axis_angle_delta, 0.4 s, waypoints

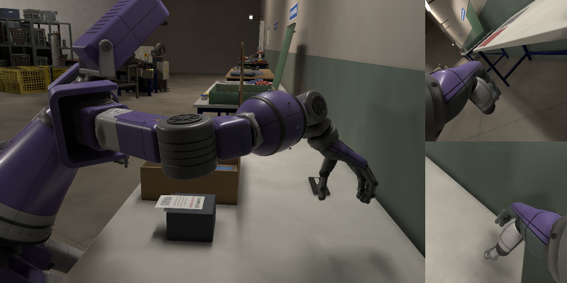R 569 -462 930, -1 -1 -100, 93 -38 0, 74, tips 15 2 124, 21 91 126, 4 91 125, -13 91 121. L 274 476 752, 21 14 -97, -80 -55 -25, 0, tips 21 -44 80, 18 -48 125, 6 -44 75, -10 -40 66. Base. Camera -26 -1034 1251, 41 88 -25, 91 -42 1

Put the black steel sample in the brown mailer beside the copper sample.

right position: 0.0 0.0 0.0; gripper: 7.4; thumb: 0.0 -0.1 0.0; index: 0.0 0.0 0.0; middle: 0.0 0.0 0.0; ring: 0.0 0.0 0.0
left position: 0.0 0.0 0.0; thumb: 0.0 0.0 0.0; index: 0.0 0.0 0.0; middle: 0.1 0.0 0.0; ring: 0.0 0.0 0.0
base: 0.9 -1.7 1.6
